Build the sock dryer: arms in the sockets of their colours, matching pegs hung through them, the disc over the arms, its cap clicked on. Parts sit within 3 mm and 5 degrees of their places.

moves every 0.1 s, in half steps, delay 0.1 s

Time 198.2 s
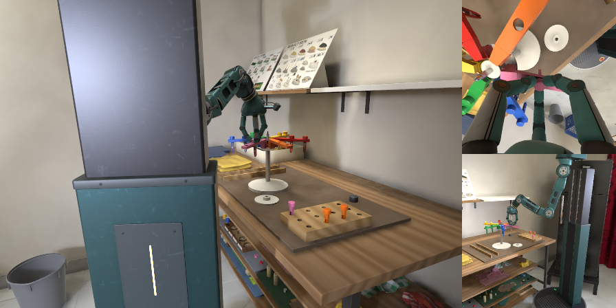C513 R519541503504600505416506446014t500486651i514508651m486508651e471510438

R500510502494500504500t500512494i485491491m516491491
R500502502490500508500t500504499i495497498m506497498
R500502502t500499500i501500500m499500500
Rt500499500
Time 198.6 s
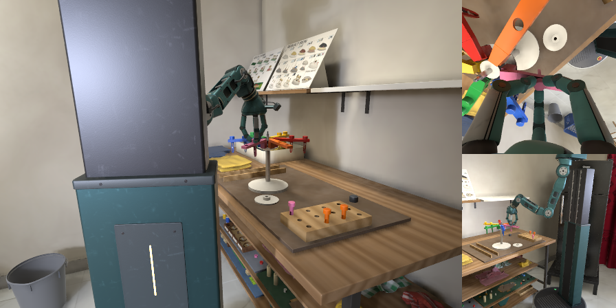C513 R519541503501600502416502445016t500486651i515508651m485509652e473509440

Rt500497500i501500499m499501499
Rt500497500i501501499m498501499
Rt500493501i504502500m496502500
Rt500491502i505503501m495503501
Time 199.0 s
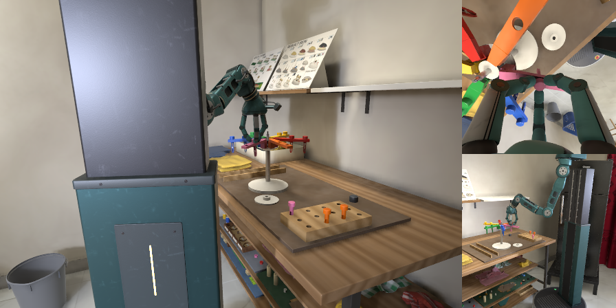C513 R519541503501600502416502445020t500484650i516509651m483510651e473509440

Rt500489502i504502501m497502501
Rt500489503i502501501
Rt500490503
Rt500492503
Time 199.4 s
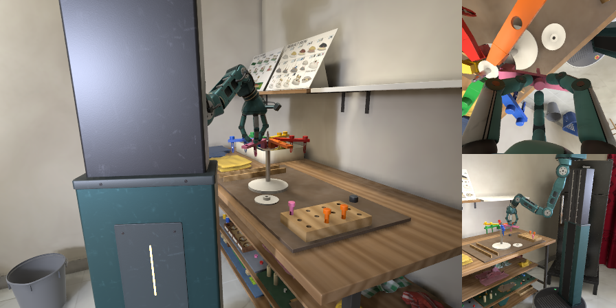C513 R519541503501600502416502445030t500477651i520512652m479512652e473509440

Rt500492502
Rt500493502
hold
R502502502t500494503
R502484500t500495503
R504466496498502500500
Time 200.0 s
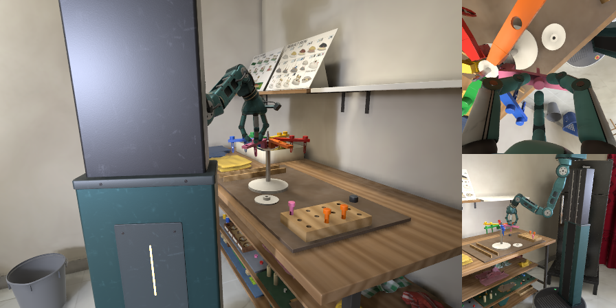C513 R519540503501600502416502445034t500472653i521512652m479512652e473509441

R513466469498514500500t500503499
R523480435500526502500t500506498
R528504415500530502500
R530524410498526502500t500503499
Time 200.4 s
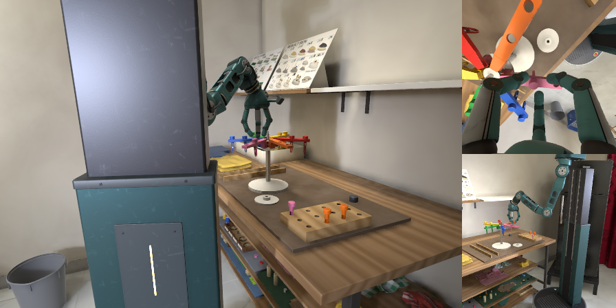C513 R522535494500600502410501457033t500474653i521512652m479512652e473510436

R530536410498524500500
R530542412498522500500
R528546415498522500500
R528546417498522500500
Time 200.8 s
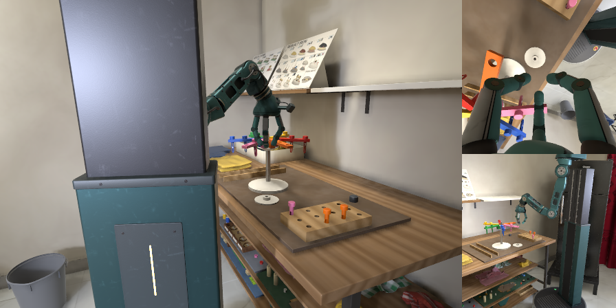C513 R529543474499600501403500474032t500475652i521512652m479512652e468512426

R528546417498522498500
R526548415498522498500
R524552417498522498500
R524554421498522498500
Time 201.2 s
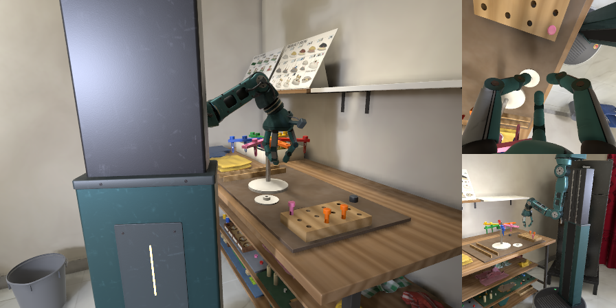C513 R535554455499600500400499491032t500475652i521512652m479512652e462513420

R523558427498522498500
R521560437500522498500
R514554453500518500500
R509542472500514500500
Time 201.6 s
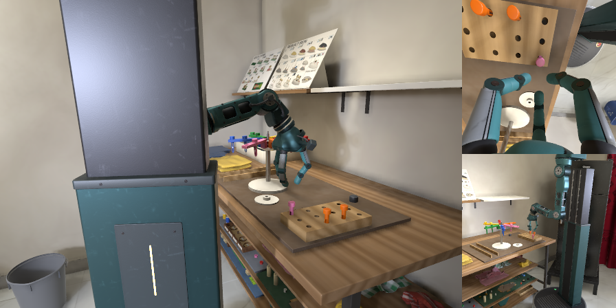C513 R540567440500600500400499507032t500475652i521512652m479512652e460513419

R503524488
hold
hold
hold
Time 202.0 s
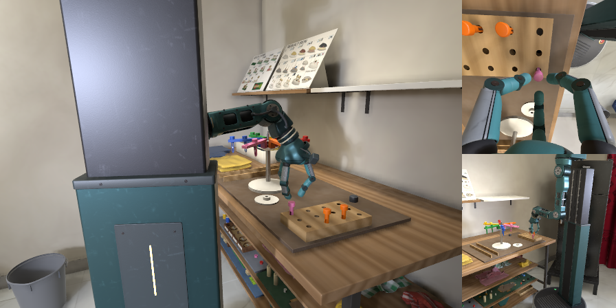C513 R540571437500600500401500512032t500475652i521512652m479512652e460513419

R502514502500500498500
R502530504
R500534504
R500528502t500503500i498499500m501499500
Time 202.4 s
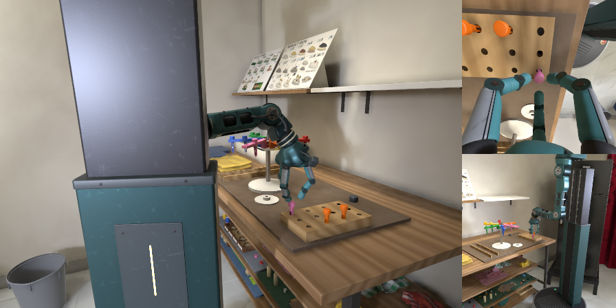C513 R541575438500600500401500512032t500475652i521512652m479512652e461513419

R500518500t500505500i496498500m503498500
R500508500t500505500
Rt500505500i496498500m503498500
Rt500505500i496498500m503498500
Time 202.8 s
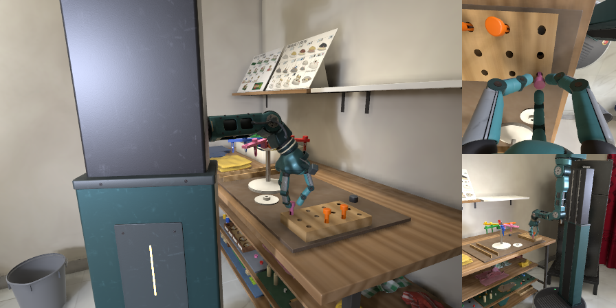C513 R541579438500600500401500512024t500480652i517510652m482510652e461513419

Rm503498500
Rm503498500
Rt500507497i491495496m508495496
R500496500t500514492i483490489m516491490
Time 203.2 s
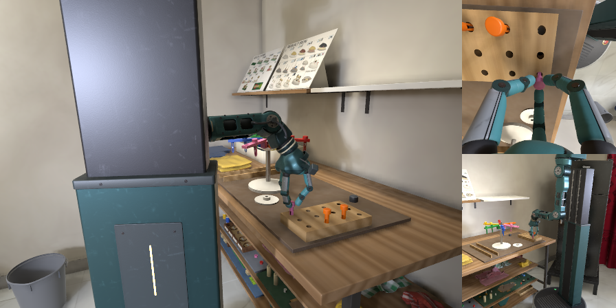C513 R541579438501600500401500512017t500484652i515508652m485509652e461513419

R500476500t500515491i481489487m518489488
R498452502t500512494i484490490m515491491
R494430508500494500500t500512494i483490490m516491491
R489414521498486500500t500515492i480488487m519489488
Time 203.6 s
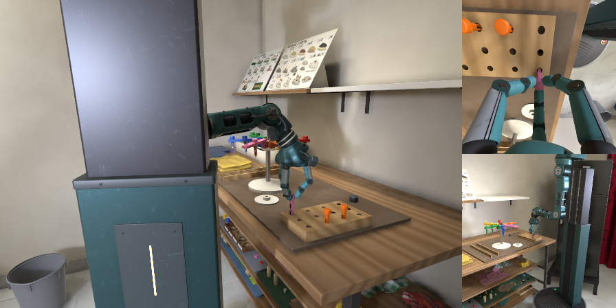C513 R540569439501600500401501510015t500485651i513508651m486508651e460513419

R478412541498480502500
R469418560500478502500
R463426570500476502500
R459430574500474502500
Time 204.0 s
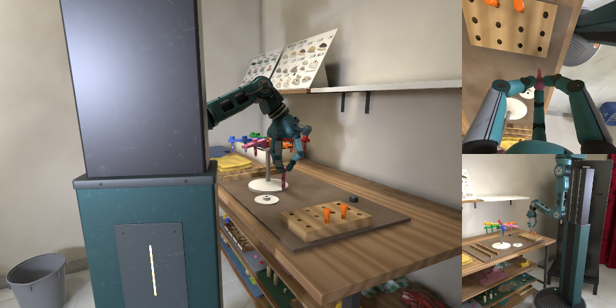C513 R534551450501600499400501494015t500486651i513508651m486508651e461513419

R458432576502476502500
R458432578502476502500
R456436578502476502500
R456438580502476500500
